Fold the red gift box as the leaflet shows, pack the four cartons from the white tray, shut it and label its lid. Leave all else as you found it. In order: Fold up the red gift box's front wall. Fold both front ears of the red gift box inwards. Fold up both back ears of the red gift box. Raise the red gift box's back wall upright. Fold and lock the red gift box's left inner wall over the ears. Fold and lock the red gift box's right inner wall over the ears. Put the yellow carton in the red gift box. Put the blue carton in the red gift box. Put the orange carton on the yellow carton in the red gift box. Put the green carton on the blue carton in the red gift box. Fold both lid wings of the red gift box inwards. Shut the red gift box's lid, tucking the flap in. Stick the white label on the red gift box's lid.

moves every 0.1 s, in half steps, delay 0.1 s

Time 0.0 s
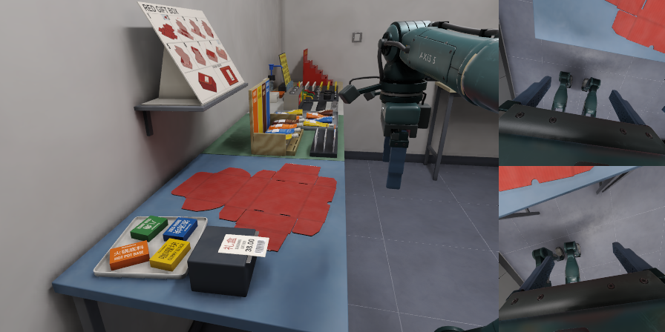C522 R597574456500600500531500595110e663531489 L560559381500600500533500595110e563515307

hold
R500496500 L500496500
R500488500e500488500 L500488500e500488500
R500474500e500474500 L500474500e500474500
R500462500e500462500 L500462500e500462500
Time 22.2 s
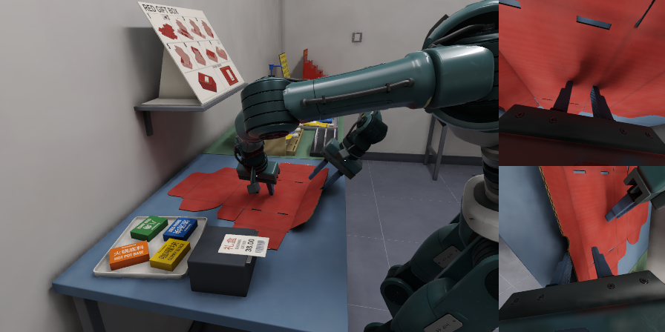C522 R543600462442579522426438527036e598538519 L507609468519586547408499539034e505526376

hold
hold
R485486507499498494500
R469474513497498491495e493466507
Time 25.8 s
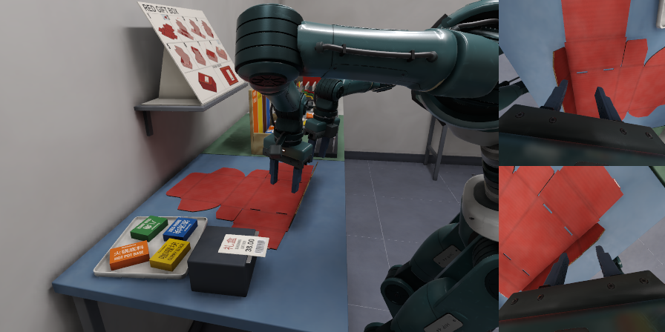C522 R547589482487599508581506558052e611537527 L519589432494599514422487561052e504503358

R513504523487572505500 L538508465488508511500e498528503
R510506514493548503500 L528510483493506507500e497524508
R505502506497524501500 L513508495
L506504499
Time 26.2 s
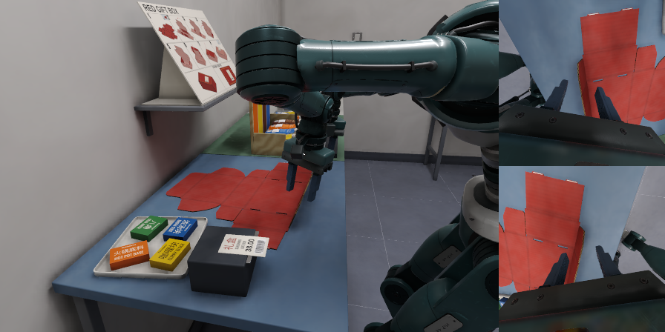C522 R550591487487599505599513508052e618541529 L527591424487599506427486567052e504508358

R500500500
hold
R498504499500498500490 L500504500500500500490
R494524498 L496524499
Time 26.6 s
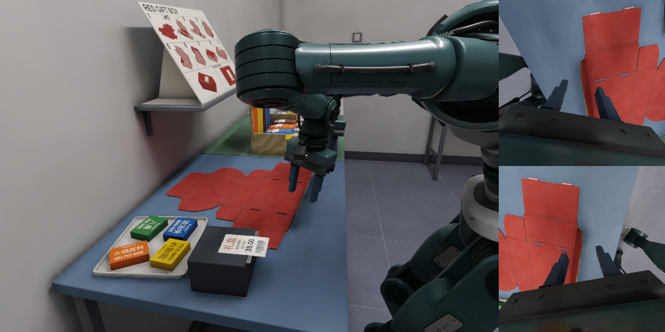C522 R550591487487599505599513504052e618541529 L528591424487599506428486568052e504509358

R489544498500498500460 L490544500498498499460
R482546502500498500460e499514494 L482546505498498499460e499532504
R476534507500498500467 L476534507500502500467
R471516507500492500500 L472516512499508502500
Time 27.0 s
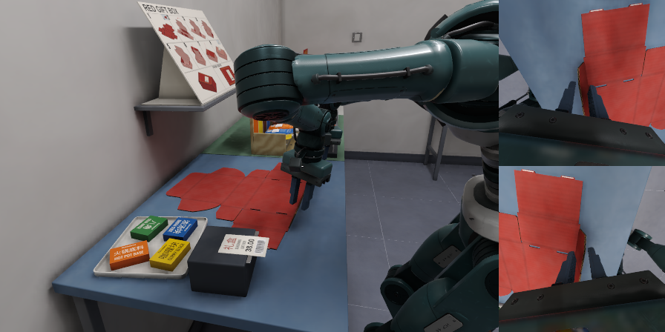C522 R547598488487599505599513506020e617544528 L525599424487599505427487567020e504514359

R468504505503480499500 L470502516497520501500
R472504502508448496500 L476502517492552502500
R475504498512416493500 L480502518488584504500e499480523
R476504493513398495500 L483502522487602505500e499474530
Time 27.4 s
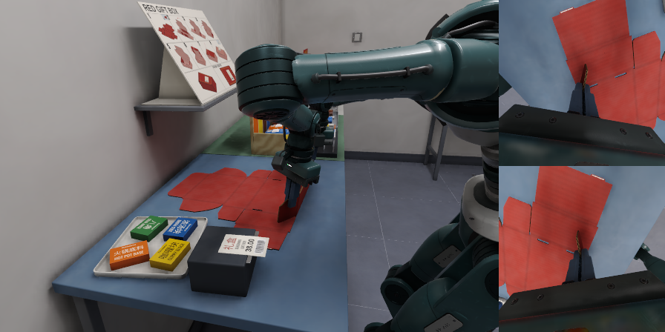C522 R541598488487599505594511531002e613543526 L520599428487599505447489584002e504514360

R478504490513396495500 L487502523485604507500
R482506488515396493500 L494502523485604507500
R484506484515394493500 L499504523485604507500
R490506483513394495500 L503504521487606508500e502482533
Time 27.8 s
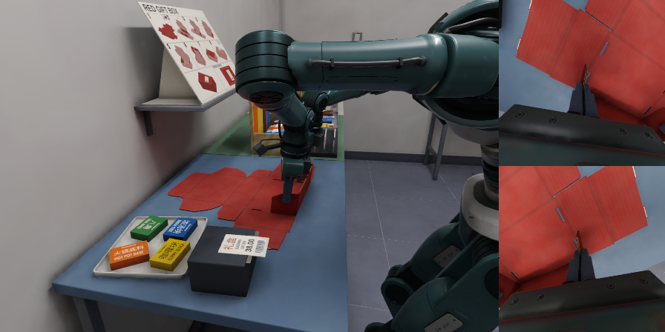C522 R537598484487599504549503587002e607538524 L519599433488599505518497598002e503509367

R495506482515394496500 L506504519486606510500e505478539
R500508483516394494500e482478498 L510504517486606510500e504482537
R504508483516394494500e483476496 L513506513484606509500e505486532
R507508486516394494500e488478499 L516506509485606507500e505484532
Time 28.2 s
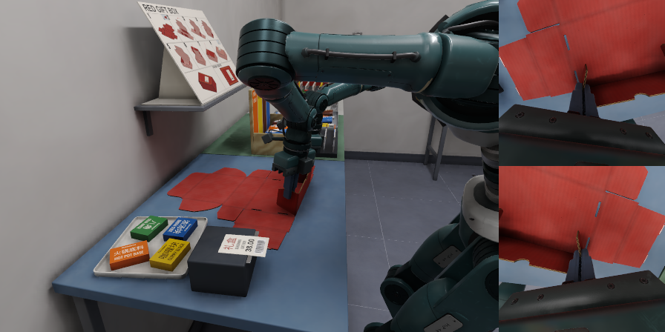C522 R535598479486599504476493597002e602534523 L521599438488599506580507559002e504506375

R513508487515402493500e491484499 L517506504485598507500e504494519
R509508497511436495500 L510506500491564506500e502504508
R507506505 L502504494495526504500
hold
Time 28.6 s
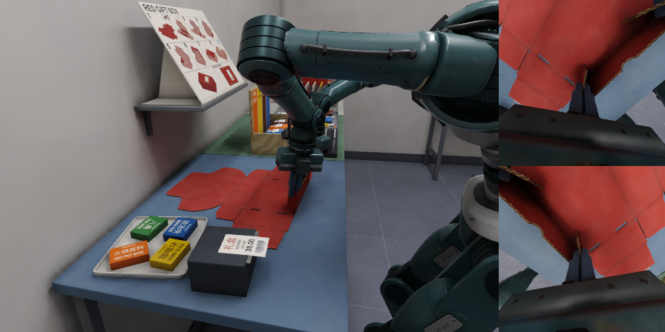C522 R537599476486599504430487571002e600531523 L524599440487599506599512510002e505504379

hold
R500500514497534501524 L491498492503466499524
R497492522492576502500 L485490487509424497500
R498478525488602504500e513504506 L482476483513400495500e496500463
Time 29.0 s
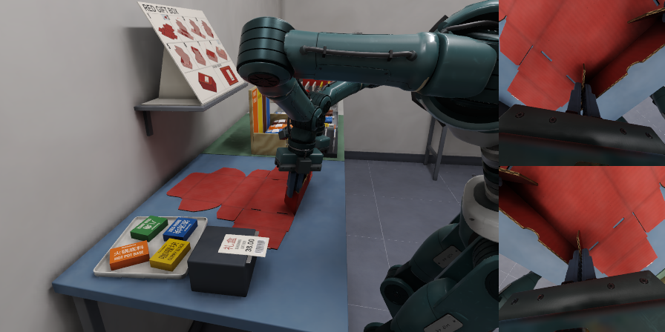C522 R537598477486599505444488582008e600532523 L523599439487599505595511528010e505505379

R498464521487604505500e513496509 L484464484513398495500e497490462
R503458521488592504500e514494512 L489458485513408495500e498486464
R501460523489574502510e512492511 L488460482511424495510
R476474539491546499500 L456474482506454495500
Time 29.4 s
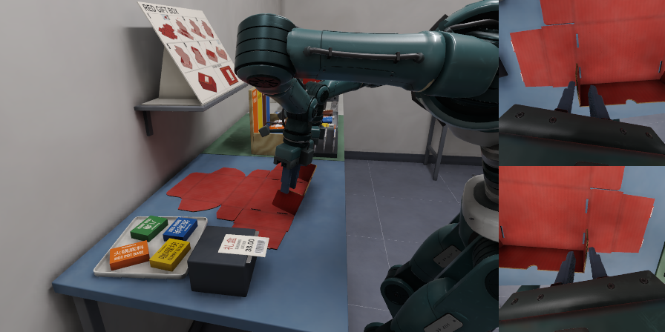C522 R537591482487599505510497599030e603532525 L520592436487599505556503583030e504504371

R447490560491520496500 L420490486504480491500
R433504570490508493500 L401504488503492488500
R430510571490506493500 L400510490503494488500
R433524563492506494500 L405522493502494489500
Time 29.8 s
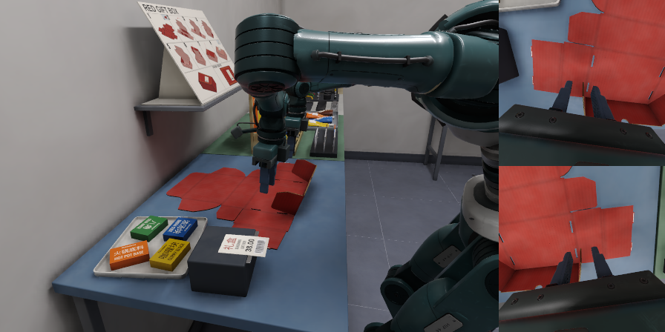C522 R526589494491600499526503596036e602531524 L504590433493600507541497591036e504504361

R436540558492504494500 L412538498504494491500
R442554545492504494500 L424550501504496491500
R448556537492504494500 L436554505503496492500
R461552525495504497500 L452548506502496494500
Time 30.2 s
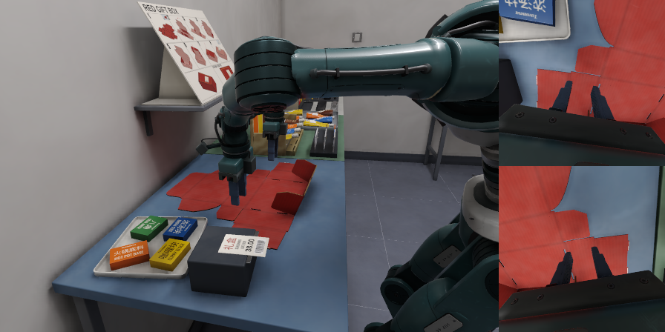C522 R512597505495600493531508595036e592533515 L487598433501600509537491592036e503511361

R474540514497502498500 L469536506501496496500e499524526
R484524506 L485522504501498498500e499510519
R493510503500500500500 L493510503
hold
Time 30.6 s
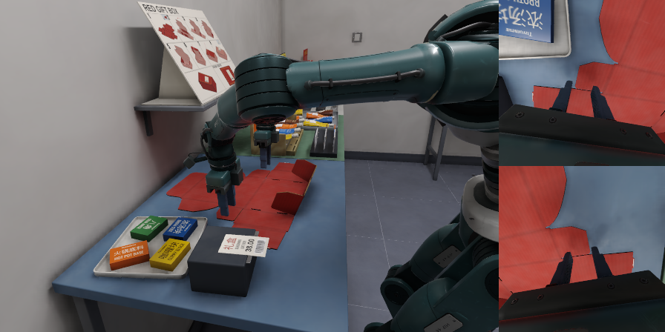C522 R507604508496599490532510594036e583535502 L481605434504599510535490593036e503517366

R500502500 L500500500500500500500
hold
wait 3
R501500498
hold
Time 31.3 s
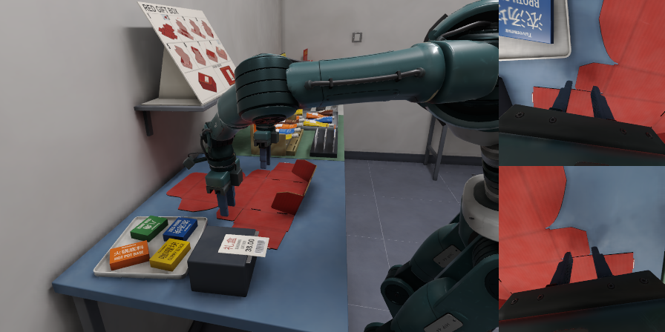C522 R507604508496599490532510594036e582535502 L481605434503599510535489593036e503517366

hold
R499502502 L500504500
R498518506 L502520501
R498534511 L501536503500502500500
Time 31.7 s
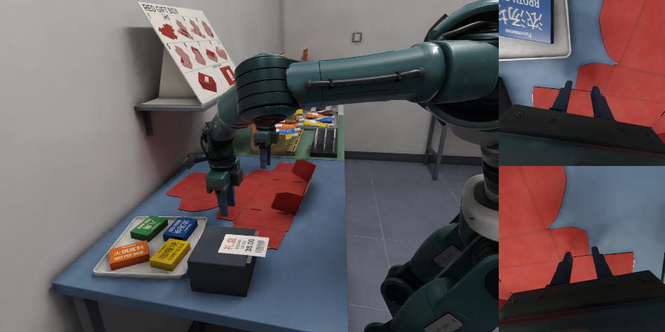C522 R507604508496599491532510594036e582535502 L481605434503599510535489593036e503517366

R498538506 L501538503
R500528500 L501528503
R497520491500500500500 L505516511
R494520481 L508514520
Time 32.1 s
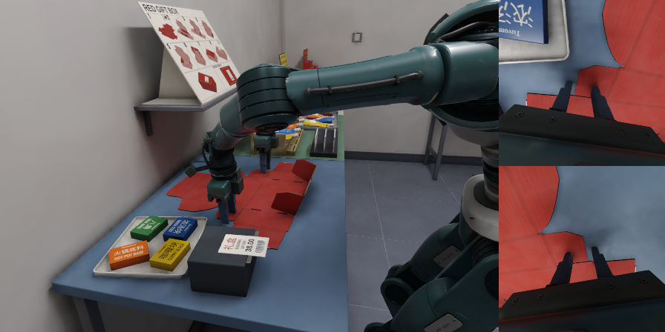C522 R507609509496600491532510594036e579536495 L481611435503599510536489593036e504520368

R490518472 L511512527
R489516466 L512510532
R489512466 L509506526
R493508476 L506502516
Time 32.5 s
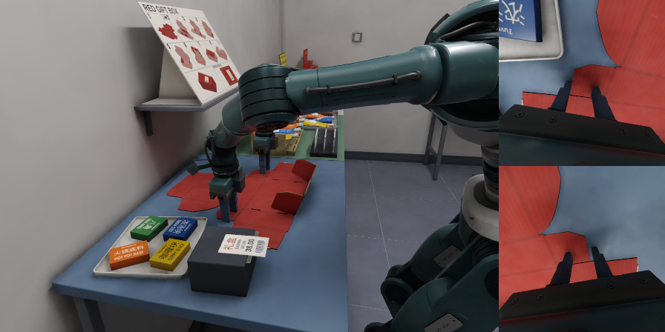C522 R506609508497600494534507594038e577536492 L482611437502600507536492593038e504521371

R493502476497496501500 L505496513501500498500
R493498476504496498500 L505492513493500503500
R494490477516498494500 L506484519484502506500
R493482476526498491500 L508476520476502510500e505474564
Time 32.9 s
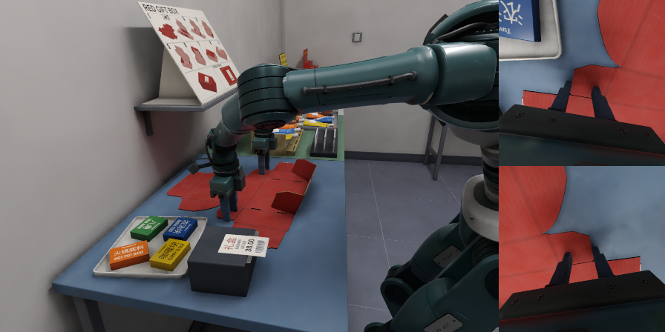C522 R506609508499600497534503594038e578536494 L482611437502600503535496594038e504520373

R490478469532496488500 L510472524469500513500e511474576
R490476469527496489500 L512472525472500512500
R495482487493498503500 L504482508507502497500
R503494507453498516500 L497494486546502483500
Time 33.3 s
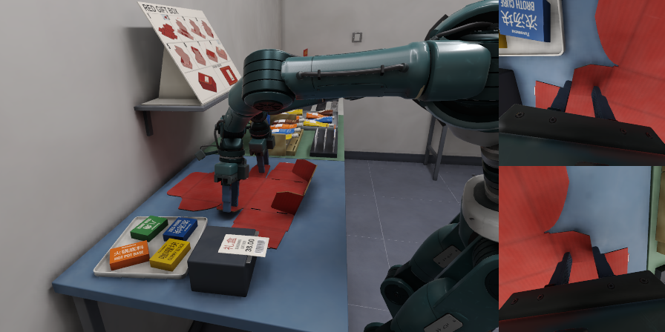C522 R506604506507598521533478592039e574534487 L482605438492598480534521592039e506516386

R508502517430498525503 L494502477567500473503
R508500520433500524500 L493500478567500473500
R504500512457502517500 L493500488545500484500
R502502504483500508500 L496500495
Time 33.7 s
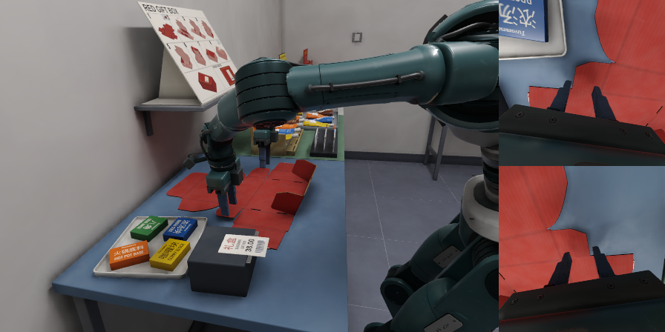C522 R506603509494598482532519593040e582536501 L481604435508598518535480592040e504519362

R500500500496500502500
L500500500500500500500
Le500496500
hold
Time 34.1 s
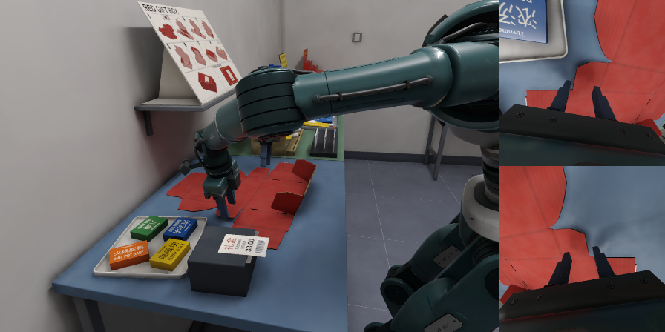C522 R507603509490596474531528591040e583536502 L481604435510596526535472590040e504520358

hold
L502500501
hold
R499500502499500502500 L500500500501500498500
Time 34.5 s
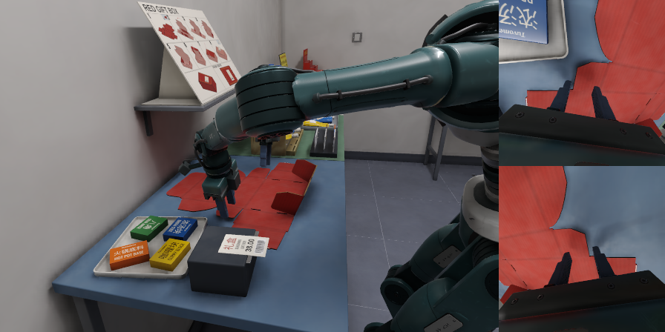C522 R507603509490596474531528591040e583536502 L481604435510596526534472590040e504520358

R496502502495504514500e533510540 L498502499509500497500
R495504504492508529500 L498506499516500494500
R498504506490512536500 L498506496520500492500
R497506505488512535500 L498510499520500492500
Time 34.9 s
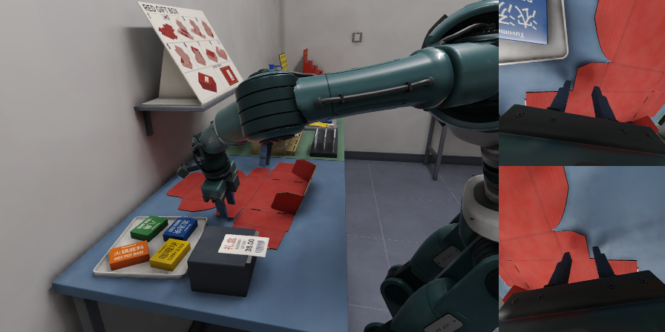C522 R506604510481594472531533589040e589539510 L481605435512594532534466588040e504522356

R499512502489512531500 L498514499520500492500
R498516499487508523500 L499516502519500494500
R501514498485504514500 L502516501519500494500
R497512493484500509500 L503510507516500494500
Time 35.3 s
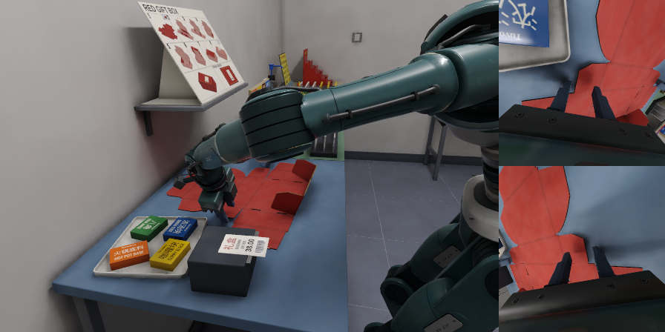C522 R506605510458585466529547583040e602546518 L481607435517588545532452582040e506527352

R494514484482500505500 L504508515515500493500
R491512474478500507500 L510508524520500492500
R489510466470500511495 L513504531530500489495
R488504468474500509500 L511498527526502491500
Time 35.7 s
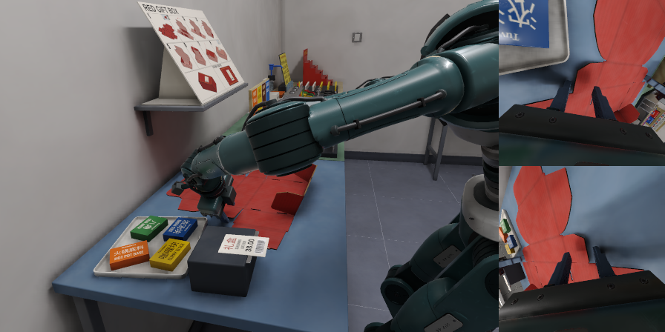C522 R506604510453578458527558577040e604549517 L481607436520581555529441576041e507531349

R491496474486498503500 L506490519512500496500e500502500
R490484476499494494500 L506478519497500501500
R490468476508492491500 L506466516488500504500
R492470483508494491500 L505472513489500505500
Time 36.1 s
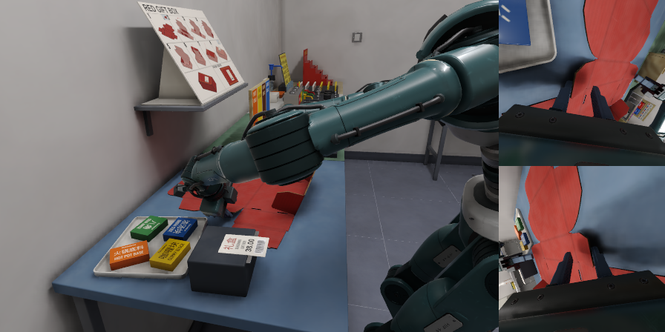C522 R504603506452573451525565571036e603550516 L482605440523575562527434570036e508532349

hold
R501500498501500498500 L499498502
R500500500 L500500500500500500500
hold
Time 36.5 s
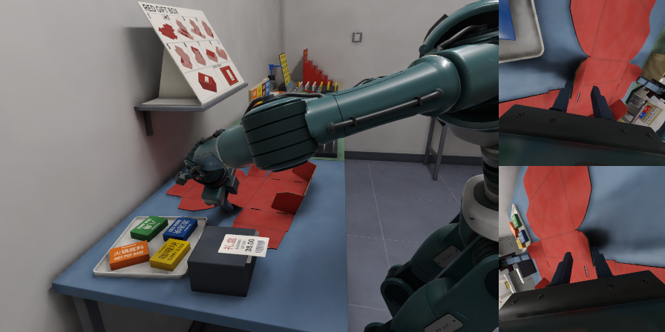C522 R503599503456576453526561575036e601547516 L483601441522579558528438573036e507529350

hold
R496488485503496492500 L504488515494500501500
R489476470506492487496 L510476528491500503496
R484476460504492491500e469474489 L516474540492500504500
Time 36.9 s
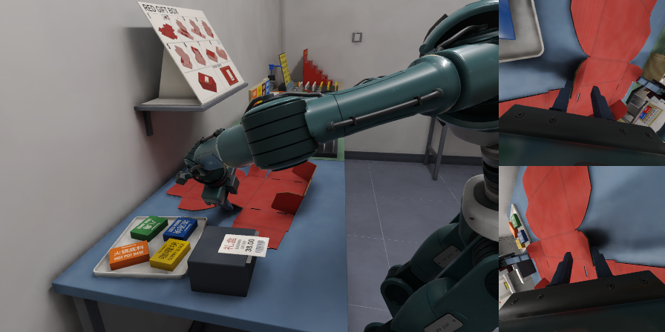C522 R503599503458578453526560575036e600546516 L483600442521579557528439574036e506528351

R485486458501496496495 L516486540496500502493
R484496455 L517496546
R484506453500500500500 L517506546
R486520454 L517518546e498506538
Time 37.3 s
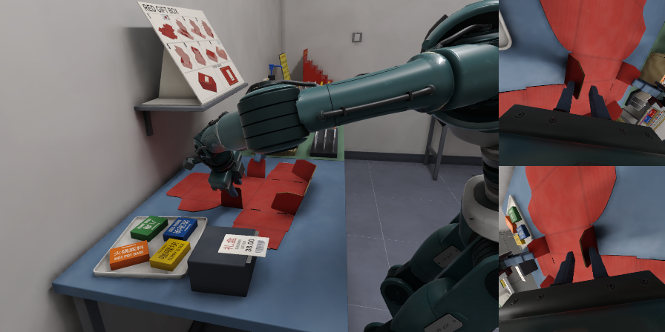C522 R500595494464580453526557578028e595543513 L487597451520582554529443577029e505525357

R485528458 L516526540e499510540
R488532468500502500500 L512530532e501516534
R493532476501502503500 L509532523e502522528
R496522488 L504522512e503512514
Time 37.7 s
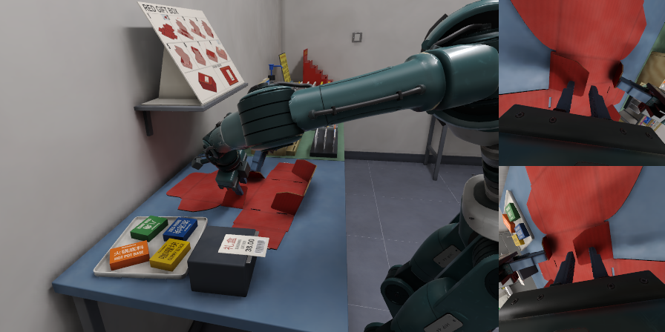C522 R497600485463580453527557578028e592545509 L490601459520582554529443576028e505527365

hold
R500500500
L500500500
hold
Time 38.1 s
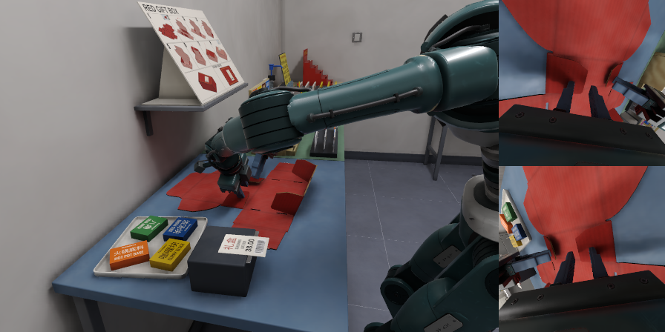C522 R497603484462580454526557578028e592547508 L490604461520582554529443576029e505529367

hold
R500482510 L497482491
R501466520499498497500 L492464480497500501500
R506460533 L488456472484500506500
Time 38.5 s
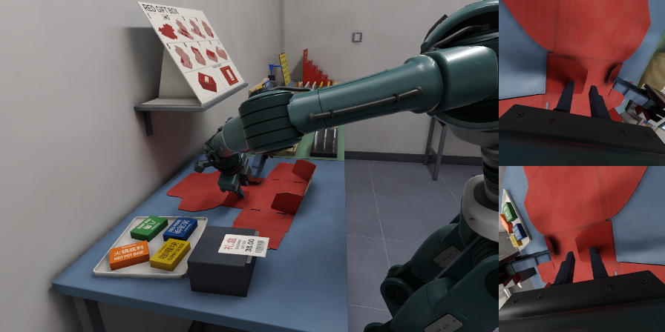C522 R497602484462580454526557577028e592546508 L490603460520582554529443576028e505528366

R511470537504500498494 L495460472472496510525
R505496539524500490500 L524462480470478509500e493420507
R495524533548498479500 L556468485476458503500e498410503
R486536527560498476500 L575476483483446500500
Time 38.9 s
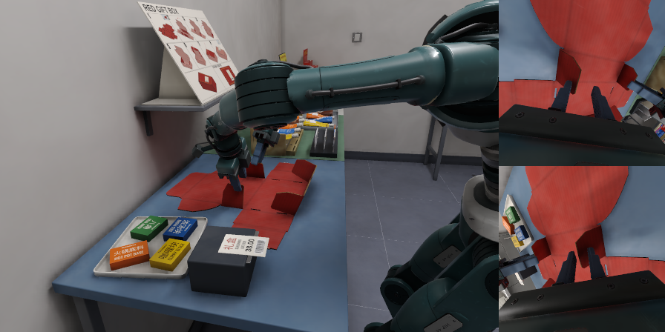C522 R498596492466584459528551581022e592542511 L491594455513590541527457586043e503516365

R486536531565500476500 L580482482484442499500
R489534531561500478492 L584488480481442499500e503468517
R492518519539500485500 L587492475481438499500e501498513
R497506508 L591496473481434499500e499506523
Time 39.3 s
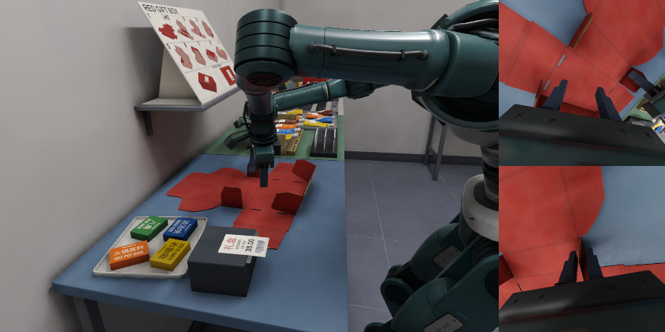C522 R495604498481598499533507594014e580536498 L507590451498595530491470595054e504503367

R501500503503500499500 L594498472481432499500e501498544
L593500474480434501500e504492561
R500504500 L573504475483448500500e508498559
L546504483490464500500
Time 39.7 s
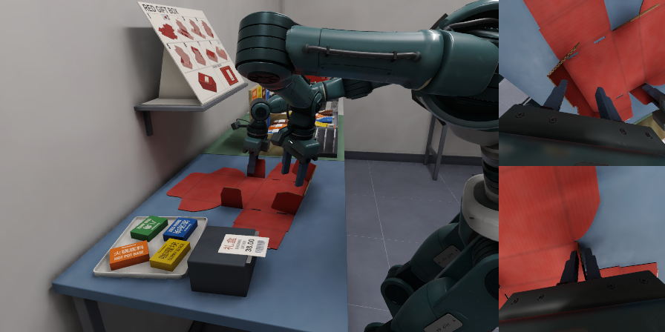C522 R495605499484598506533499594014e578535494 L526590444487598513448482584054e504503376

L523504491496482499500
L509502497498494499500
hold
hold
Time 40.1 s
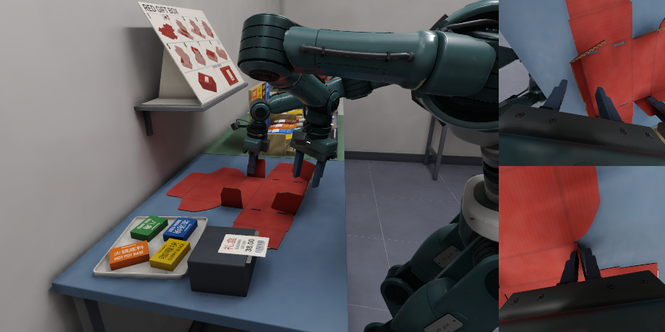C522 R495605499484598506533500594014e578535494 L533590442485599506435486575054e505503381

R505500503500500500496 L503536499500500500495
R508500506 L502572497500498500500e493576500
R505502506500500500496 L489588502497498493495e496588492
R503500502500500500497 L470580509494500484500
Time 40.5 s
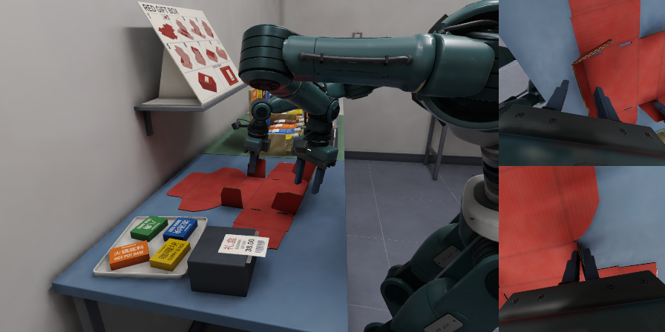C522 R496604500483598506533500594010e579535496 L533597442485599506435486575049e505510382

R502500501 L470560511494500481495
R502500501500500500497 L483540508494500481500
R502496497502500504500 L492524504496500488495
R509488494503498509500 L497516501
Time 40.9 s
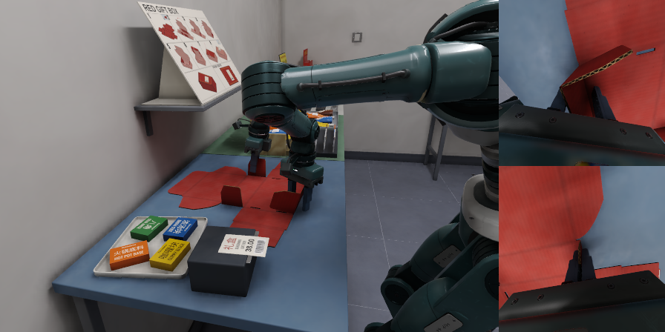C522 R496605500483598506533500594003e579535497 L529610444498600501433498575040e505521381

R520482489506498516500e544494571 L499520497498500499495
R530480481507498522500e552492579 L499522497498500499500
R538484473507496524505e559494574 L502524494498500499495
R544490464503494524500
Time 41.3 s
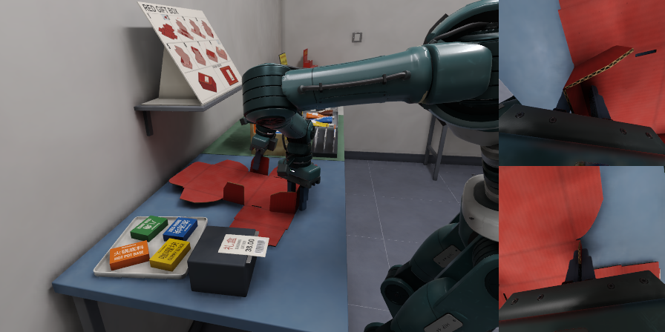C522 R500602500472595513535498594002e587534509 L528610444499600501434498575029e505521381

R546500461503492524505 L499524494497498498495
R545512458505492525500
R543522462505494525505
R540538462503494521500
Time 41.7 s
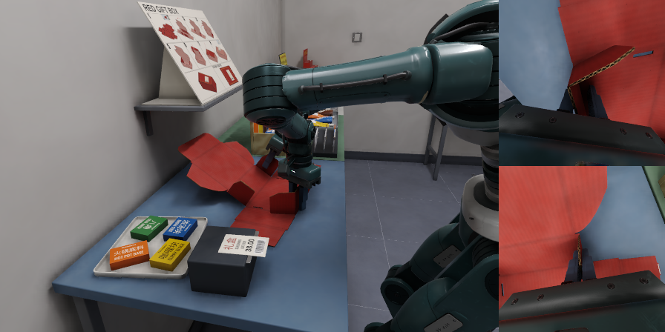C522 R508600497453586520535497593004e599535520 L528611444499600501434498575022e505521381

R531548465500492514500 L499524494498500499505
R520552470498492506500
R512554475494492501500e506522495
R505554479496492499500
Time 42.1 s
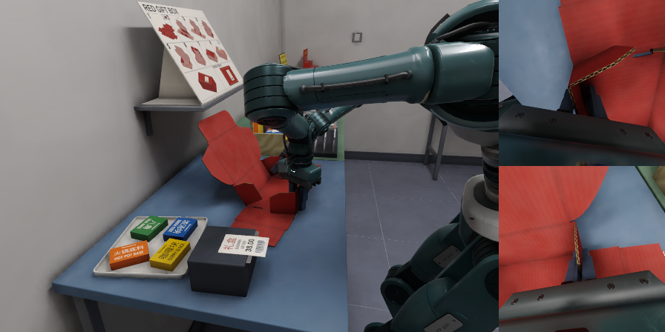C522 R514604495441577524536498593004e606541523 L528611444499600502433498575022e505521381

R501544481
hold
L498524496497502498500
hold
hold
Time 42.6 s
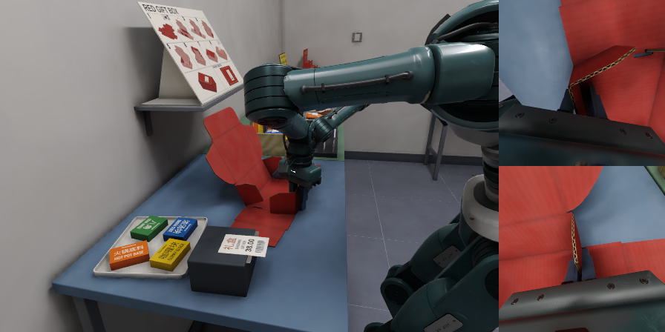C522 R515608494440576524534498594003e606543522 L528611444499600502433498574021e505522381

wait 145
R500528483495496497500
hold
hold
hold
hold
hold
hold
hold
hold
R499526484
R496512495492502490500
R491498506490508483500
R481494514488506472500
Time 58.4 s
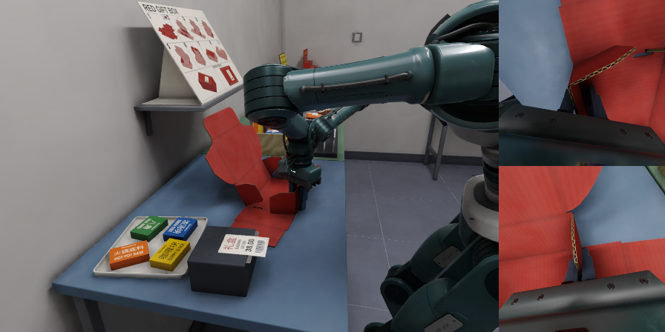C522 R515608494441578523536499593003e606542522 L528611444499600502433498574021e505522381

R474490521488502468519
R471488524489502466500 L499524494497502498505
R473488525489502466500
R469480517487500467500 L500524493497502498500
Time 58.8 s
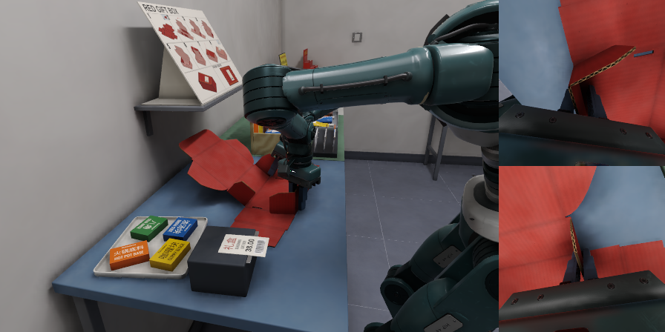C522 R511606497461590516538500592012e598537519 L528611444499600502433498574020e505522381

R470476516487500469500
R479482510492500480500
R491496503497500491500
hold
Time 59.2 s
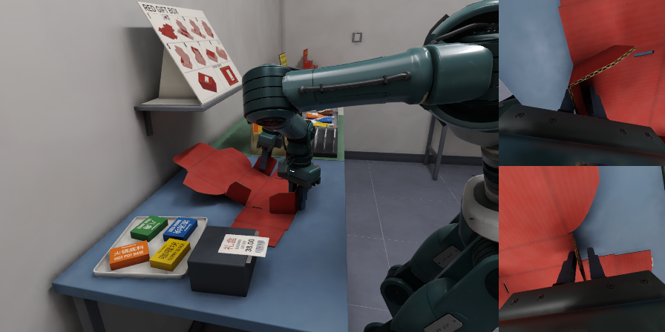C522 R506601500480598508538500592022e589533512 L528611444499600502433498574020e505522381

hold
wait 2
R498504503
R498506503
hold
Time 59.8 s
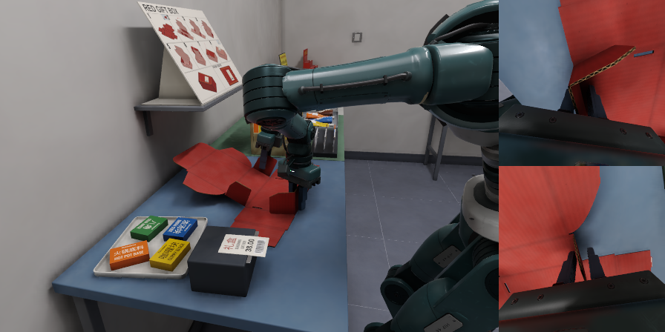C522 R505601500481598508538500592022e588533511 L528611444499600502433498574020e505522381

R497504501
hold
hold
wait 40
R486506503498500496490
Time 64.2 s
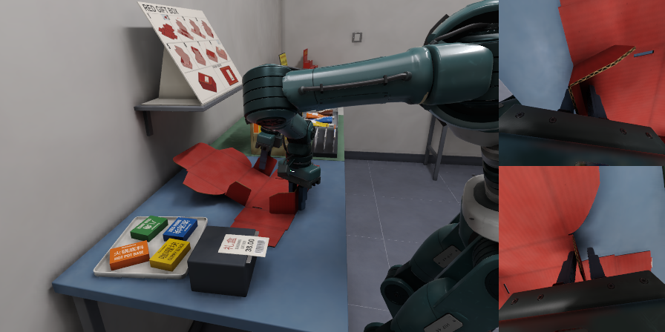C522 R505601500481598508538500592022e588534511 L528611444499600502433498574020e505522381

R476508503497500493478
hold
R492504504499500497500
R498502511
